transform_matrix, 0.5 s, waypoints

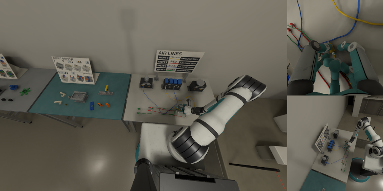R 432 -133 8, 34 63 -69, -33 -61 -72, 29, tips 0 -26 147, 23 -8 147, -10 -14 110, 13 -19 86, -23 -8 147. Base. Camera 9 190 940, 51 5 -86, 9 -100 0
matrix: 0.879 -0.329 0.344 0.432 -0.476 -0.612 0.632 -0.133 0.003 -0.719 -0.695 0.008; gripper: 0.029; thumb: 0.000 -0.026 0.147; index: 0.023 -0.008 0.147; middle: -0.010 -0.014 0.110; ring: 0.013 -0.019 0.086; little: -0.023 -0.008 0.147
base: 0.000 0.000 0.000

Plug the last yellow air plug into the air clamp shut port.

matrix: 0.880 -0.329 0.342 0.431 -0.475 -0.613 0.632 -0.131 0.001 -0.718 -0.696 0.009; gripper: 0.030; middle: -0.013 -0.018 0.101; ring: 0.012 -0.017 0.094; little: -0.023 -0.008 0.146
